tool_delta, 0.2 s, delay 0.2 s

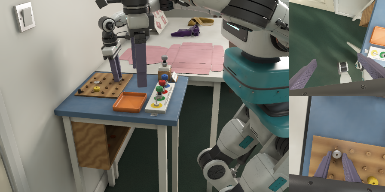R -150 534 1281, 10 99 6, -21 8 -98, 34. L -27 303 754, 0 100 0, -12 0 99, 128. Base. Camera 561, -2 45 89, 100 4 0

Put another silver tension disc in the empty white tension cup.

R500500500500500500487 L500500500 B500500500
